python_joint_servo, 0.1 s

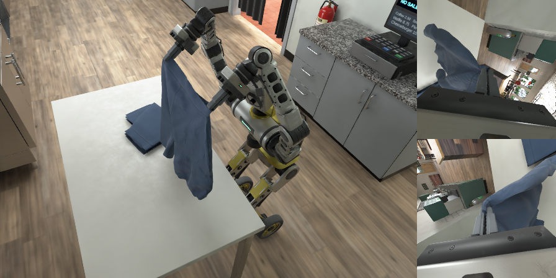R joints 160 19 -99 54 -74 99 -54, 430 -156 1340, 77 -1 -64, -64 1 -77, 3. L joints 157 21 -89 52 -82 105 -59, 422 184 1351, 76 -1 -64, 64 0 76, 2. Torso joints 232. Base. Camera 793 799 1937, -36 -60 -72, -88 48 3
right.servo_j([2.792, 0.330, -1.726, 0.944, -1.294, 1.734, -0.950])
right.gripper.move(0.003)
left.servo_j([2.735, 0.373, -1.552, 0.899, -1.426, 1.834, -1.024])
left.gripper.move(0.002)
torso.move(0.232)
base.move(0.000, 0.000, 0.000)

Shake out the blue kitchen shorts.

right.servo_j([2.795, 0.331, -1.726, 0.948, -1.296, 1.732, -0.947])
right.gripper.move(0.000)
left.servo_j([2.737, 0.375, -1.551, 0.901, -1.426, 1.835, -1.023])
left.gripper.move(0.000)
base.move(-0.050, -0.001, 0.027)
